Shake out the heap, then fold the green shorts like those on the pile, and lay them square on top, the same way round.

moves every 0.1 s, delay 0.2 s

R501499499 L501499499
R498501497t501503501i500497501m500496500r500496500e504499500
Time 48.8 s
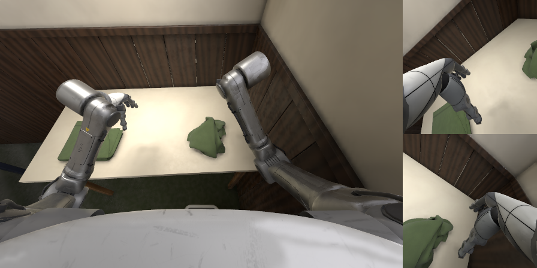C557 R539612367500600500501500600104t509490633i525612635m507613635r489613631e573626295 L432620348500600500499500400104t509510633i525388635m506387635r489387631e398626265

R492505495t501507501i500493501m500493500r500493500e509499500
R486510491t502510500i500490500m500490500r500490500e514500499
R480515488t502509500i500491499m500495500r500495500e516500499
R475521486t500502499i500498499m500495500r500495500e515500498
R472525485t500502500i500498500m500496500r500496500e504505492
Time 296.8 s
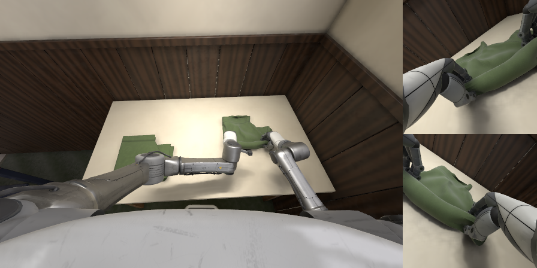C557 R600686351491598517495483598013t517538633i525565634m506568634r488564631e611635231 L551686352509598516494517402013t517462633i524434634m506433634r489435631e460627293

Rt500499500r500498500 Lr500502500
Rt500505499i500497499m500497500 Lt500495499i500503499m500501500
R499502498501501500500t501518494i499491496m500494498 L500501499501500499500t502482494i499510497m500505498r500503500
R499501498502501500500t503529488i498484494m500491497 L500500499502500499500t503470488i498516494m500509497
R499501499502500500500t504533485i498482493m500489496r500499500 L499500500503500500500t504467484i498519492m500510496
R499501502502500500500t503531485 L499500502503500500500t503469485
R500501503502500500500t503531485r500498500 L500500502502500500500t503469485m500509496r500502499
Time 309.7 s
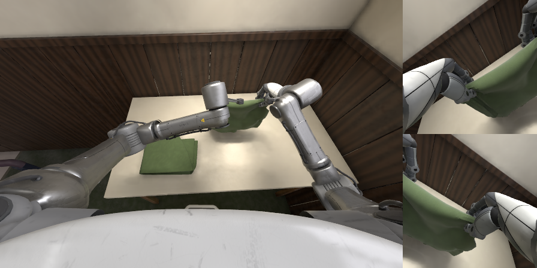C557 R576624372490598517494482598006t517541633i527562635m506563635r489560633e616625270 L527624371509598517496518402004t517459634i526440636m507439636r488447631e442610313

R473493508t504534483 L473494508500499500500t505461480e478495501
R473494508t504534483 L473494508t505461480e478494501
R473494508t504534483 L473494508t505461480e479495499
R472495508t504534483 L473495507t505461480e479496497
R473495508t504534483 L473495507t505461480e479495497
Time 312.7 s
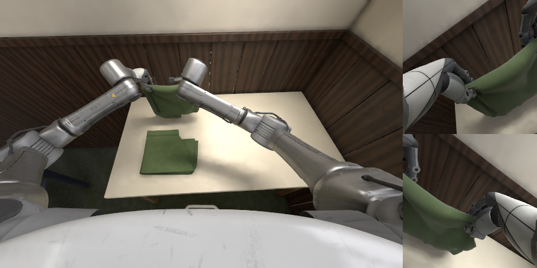C557 R491624399490598517491483598005t517541633i527562635m506563635r489560633e568604316 L442624397509598517499517401004t517459634i526440636m507439636r488447631e385596292

R489501501t504534483 L489501501t505461480
R495500500t504534483 L494499500t505461480
Rt504534483 Lt505461480
Rt504534483 L501498499t505461480
Rt504534483 Lt505461480
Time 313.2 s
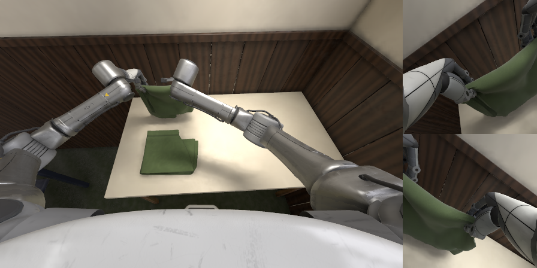C557 R483626401490598516490483598005t517541633i527562635m506563635r489560633e561603317 L434626398509598517499517401004t517459634i526440636m507439636r488447631e382594290

Rt504534483 Lt505461480
Rt504534483 Lt505461480
R502499499t504534483 L502499498t505461480
R503499498t504534483 L503498498t505461480
R503498498t504534483 L503498498t505461480
Rt504534483 Lt505461480
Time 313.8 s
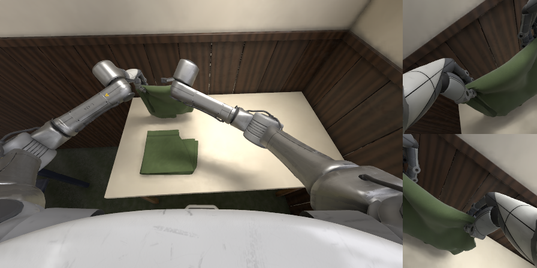C557 R483626401490598516490483598005t517541633i527562635m506563635r489560633e561603317 L434626398509598517499517401004t517459634i526440636m507439636r488447631e382595290

Rt504534483 Lt505461480
Rt504534483 Lt505461480
Rt504534483 Lt505461480
Rt504534483 Lt505461480
Rt504534483 Lt505461480
Rt504534483 Lt505461480
Rt504534483 Lt505461480
R502500498t504534483 L501499498t505461480
R502503496t504534483 L502502496t505461480
R502505493t504534483 L502505493t505461480
R502507490t504534483 L503508490t505461480
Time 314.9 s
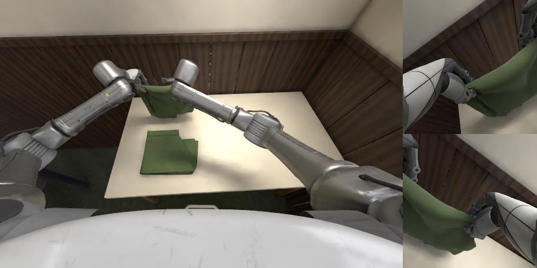C557 R483626400490598516490483598005t517541633i527562635m506563635r489560633e561603317 L434626398509598517499517401004t517459634i526440636m507439636r488447631e382595290

R503510488t504534483 L503510488t505461480e498505494
R504512486t504534483 L502512486t505461480
R503512485t504534483 L502511485t505461480
R503511485t504534483 L503511485t505461480
R503510484t504534483 L503510484t505461480
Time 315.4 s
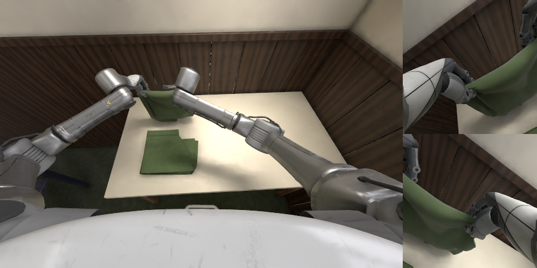C557 R484631395490598516490483598005t517541633i527562635m506563635r489560633e563608314 L435631393509598517499517401004t517459634i526440636m507439636r488447631e381597286

R503510484t504534483 L503509483t505461480
R502508483t504534483 L502508483t505461480
R502507483t504534483 L502507483t505461480
R502506482t504534483e506506493 L502506482t505461480
R503506481t504534483 L502504481501500500500t505461480
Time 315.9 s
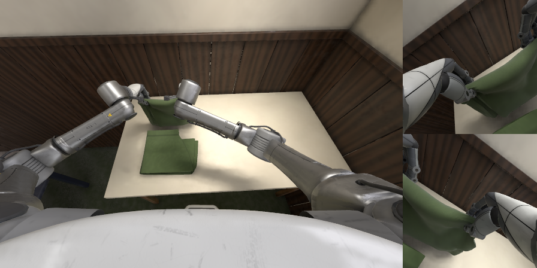C557 R485637387490598517490482598005t517541633i527562635m506563635r489560633e566614308 L436637385509598517499517402004t517459634i526440636m507439636r488447631e380602279

R502504481501500500500t504534483 L502505480t505461480
R502504480t504534483 L502505480t505461480
R501504480t504534483 L501504480t505461480
R501505480t504534483 L502504480t505461480
R502505481501499500500t504534483 L502505481501500500500t505461480
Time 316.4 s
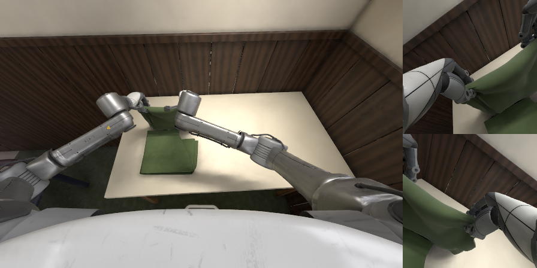C557 R485641378490598518491481598005t517541633i527562635m506563635r489560633e569619303 L436641376509598518500518402004t517459634i526440636m507439636r488447631e378605271

R502505480t504534483 L502505481t505461480e497503485
R502505480501500500500t504534483 L502505481t505461480e496502486
R502506481t504534483 L501506481501500501500t505461480e497504485
R502506481501500500500t504534483e505506493 L502506481t505461480e498505484
R502506481t504534483 L502505481501501500500t505461480e499504483
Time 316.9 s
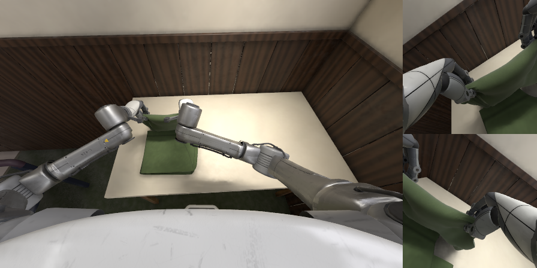C557 R485644368489598519490480598005t517541633i527562635m506563635r489560633e571624297 L437644367509598519500519402004t517459634i526440636m507439636r488447631e376607262

R502505483501500500500t504534483 L502505482501501500500t505461480e499504484
R502504484t504534483 L502505483501500500500t505461480e499504486
R501503487t504534483 L501504487t505461480e500503489
R501502491t504534483 L501502491t505461480e500501493
R501501494501500500500t504534483 L501500494t505461480e500501497
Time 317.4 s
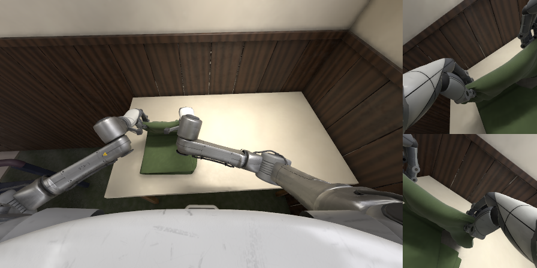C557 R486648358489597521491478597005t517541633i527562635m506563635r489560633e573628292 L437648356509597522499522402004t517459634i526440636m507439636r488447631e375610253

Rt504534483 Lt505461480e500501499
Rt504534483 L501499499501500500500t505461480
Rt504534483 Lt505461480
Rt504534483 Lt505461480
Rt504534483 Lt505461480
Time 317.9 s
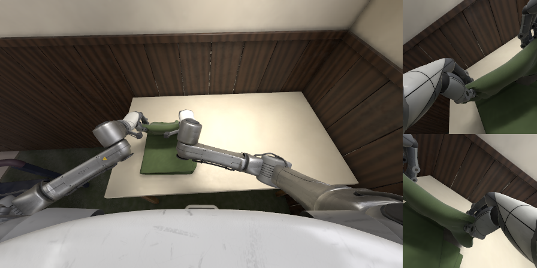C557 R486649356489597522491477597005t517541633i527562635m506563635r489560633e574629290 L437649354509597522499522402004t517459634i526440636m507439636r488447631e376611250

Rt504534483 Lt505461480
Rt504534483 Lt505461480
Rt504534483 Lt505461480
Rt504534483 Lt505461480
R502499497t504534483 L501498496t505461480
R502499494t504534483 L501498493t505461480
R502500489501499500500t504534483 L501499490501500501500t505461480e498499494
R501500486502499500500t504534483 L502501486502500501500t505461480e499500490
R501502483502500500500t504534483 L502502483502500500500t505461480
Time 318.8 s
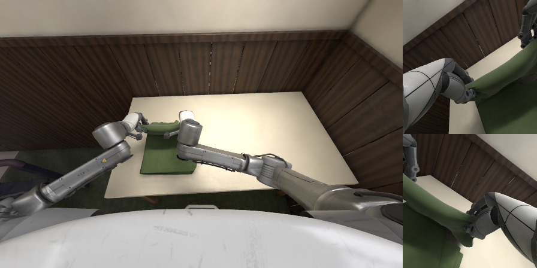C557 R486649355489597522491477597005t517541633i527562635m506563635r489560633e574629290 L437649353510597522499523403004t517459634i526440636m507439636r488447631e376611249

R502503481502500500500t504534483 L502503481502500500500t505461480
R502504481502500501500t504534483 L501504481502500500500t505461480
R502505482502500501500t504534483 L502505482502500500500t505461480
R502506483502500500500t504534483 L502506483502500500500t505461480
R502507483t504534483 L502507484502500500500t505461480
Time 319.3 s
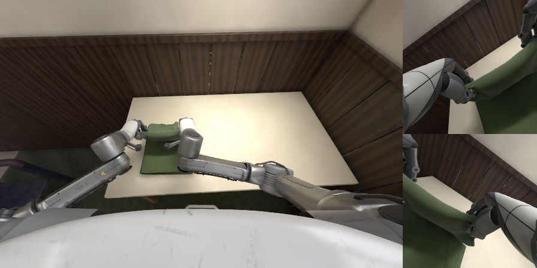C557 R487650347489596525490474596005t517541633i527562635m506563635r489560633e576633284 L438651345509596526499526403004t517459634i526440636m507439636r488447631e376612240

R501508484502500500500t504534483e504504492 L502508484t505461480
R501510485t504534483 L501510484502500500500t505461480
R502512485502500500500t504534483 L501512485t505461480
R502513485502499500500t504534483 L502513485502500500500t505461480
R502514486502499501500t504534483 L502513485502500500500t505461480
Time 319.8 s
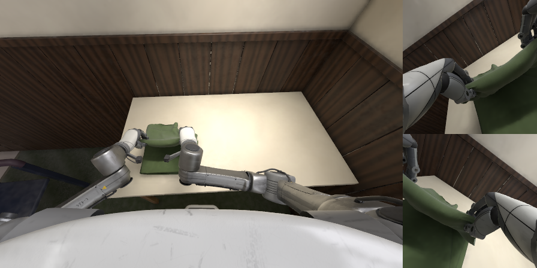C557 R487655339489595528491471595005t517541633i527562635m506563635r489560633e578636278 L438655337509595529499530404004t517459634i526440636m507439636r488447631e378615228

R502514487502500501500t504534483 L501513486502500500500t505461480
R502514488t504534483 L501513488502500500500t505461480e508504483
R501514488502500500500t504534483 L501514489502500500500t505461480e509504484
R501514488502500500500t504534483 L501515489502500500500t505461480e511505482
R502514489502500500500t504534483 L501515489502500500500t505461480e513507482
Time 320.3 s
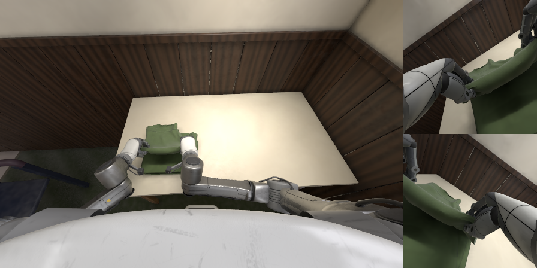C557 R487664331488594532491467594005t517541633i527562635m506563635r489560633e580638272 L438664329509594533500533406004t517459634i526440636m507439636r488447631e383618218

R502514491502499501500t504534483 L502514489502500500500t505461480e513506483
R501513492502499501500t504534483 L502512491502500500500t505461480e513506486
R501510493t504534483 L501509494502500500500t505461480e511505489
R501507495501500500500t504534483 L500507495t505461480e507503493
R501503497t504534483 L500504497t505461480e504501496
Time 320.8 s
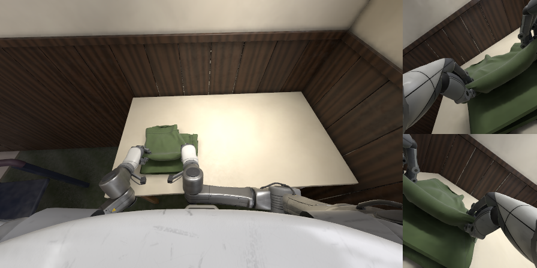C557 R487672327488593536491463593005t517541633i527562635m506563635r489560633e582640267 L439671325509593536499537407004t517459634i526440636m507439636r488447631e390621209

R501501498t504534483 L501501498t505461480e502501499
Rt504534483 Lt505461480
Rt504534483 Lt505461480
Rt504534483 Lt505461480
Rt504534483 Lt505461480
Rt504534483 Lt505461480
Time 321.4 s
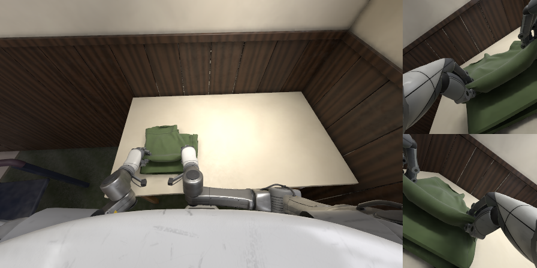C557 R488673326488592536491463592005t517541633i527562635m506563635r489560633e582640266 L439673324510592537500537407004t517459634i526440636m507439636r488447631e392622206

Rt504534483 Lt505461480
Rt504534483 Lt505461480
Rt504534483 Lt505461480
Rt504534483 Lt505461480
Rt504534483 Lt505461480
Rt504534483 Lt505461480
Rt504534483 Lt505461480
Rt504534483 Lt505461480
Rt504534483 Lt505461480
Rt504534483 Lt505461480
R501500497501500500500t504534483 L501500498501500501500t505461480
R501501495t504534483 L501501496t505461480
R501503494501500500500t504534484 L500502495501500500500t505461480
R501504492t504534484 L500504494502501500500t505461480
R501505491502500500500t504534483i495479491r500496499e501501497 L501505493502501500500t505461480
R501505490502501501500t504534483m500487495e501501497 L501505493502500500500t505461480
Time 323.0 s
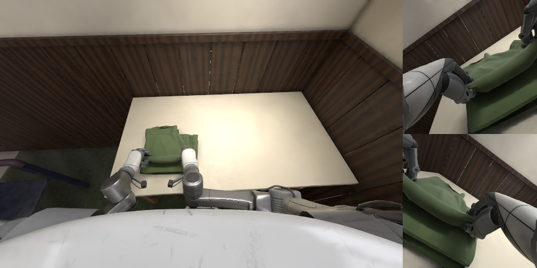C557 R488674324488592537491462592005t517542633i527562635m506563635r489560633e582640265 L438674323509592538499538408004t517459634i526440636m507439636r488447631e394622204

R501506491502501501500t504534483i494478491e500501495 L500506493502500500500t505461480
R501506491502500500500t504535483m499486494r501490496 L500506493502501500500t505461480
R501505492503500500500t504535482 L500506493502501500500t505461480
R501505493t505537482i489482492m499485494 L500506493502500500500t505461480
R501505494501500500500t505537482 L500505494t505461480
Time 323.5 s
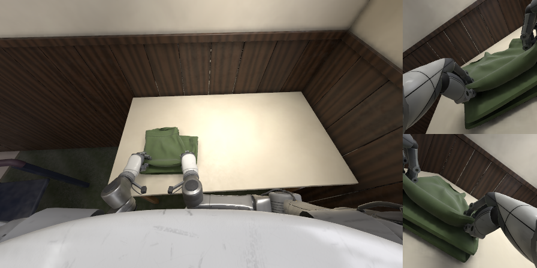C557 R488677321488591541492458591005t517540634i533559635m507564636r488560633e582641262 L438677320510591541498542409004t517459634i526439636m507439636r488447631e400624198

R501504495t505537482i490480491 L500505495500500500500t505461480
Rt505537482i493477490 Lt505461480
Rt505536481m499485493r500493497 Lt505461480
Rt505536482i501474489 Lt505461480
Rt505536482 Lt505461480
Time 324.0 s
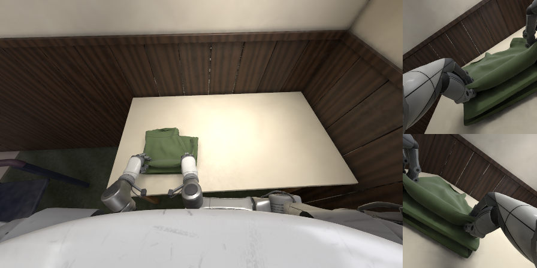C557 R487679319488589543492455589005t517542634i520564636m507563636r489556632e582642261 L438678319510589544498545411004t517459634i526439636m507439636r488447631e405625195

Rt505536482 Lt505461480
Rt505536482 Lt505461480
Rt505537481 Lt505461480
Rt505537481 Lt505461480
R501500499t503530486i497481492m499490495r500498498 L500502498t504468485i496519492m499509495r501500499
R501497498t499506497i499500498m499506499r500512500 L500498498t499493496i498499498m499493498r500485501
R501496498t496480500i500520499m499521499r500523500 L500496498t496521500i498479499m499480499r500473501
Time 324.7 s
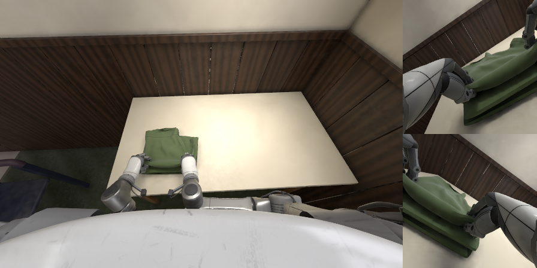C557 R487678319488589543493456589005t517541634i525563636m507563636r489556632e582642261 L438678319510589544498545411004t517459634i526439636m507439636r488447631e405625194

R501496498t495471500i500519499m499518499r500526500 L500496498t495529500i499478499m500476499r500472500
Rt495468500i500525499m499519500r500518499 L501496498t495531500i498474499m500479500
R501497499t498485500i500512500m500510500r500512499 L501497498t497520499i499487500m500490500r500489499
R501498499t499493500i500505500m500505500 L501499499t498515499i499495500
R501498499i500499500r500503500 L501499499t498511499i500501500
